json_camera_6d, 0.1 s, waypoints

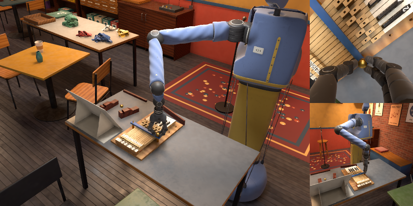R 19 208 1866, -2 84 55, 99 -7 14, 16, tips 0 -20 176, 15 19 178, -15 18 178. Base. Camera 1293, 2 -84 -55
{"arm": {"position": [0.019, 0.208, 1.866], "rotation": [-0.156, -0.546, 0.823, 0.987, -0.067, 0.143], "gripper": 0.016, "thumb": [0.000, -0.020, 0.176], "index": [0.015, 0.019, 0.178], "middle": [-0.015, 0.018, 0.178]}, "base": [0.000, 0.000, 0.000]}

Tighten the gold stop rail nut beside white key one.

{"arm": {"position": [0.019, 0.206, 1.869], "rotation": [0.416, -0.492, 0.765, 0.909, 0.245, -0.338], "gripper": 0.001, "thumb": [0.000, -0.011, 0.172], "index": [0.015, 0.013, 0.176], "middle": [-0.015, 0.013, 0.176]}, "base": [0.000, 0.000, 0.001]}
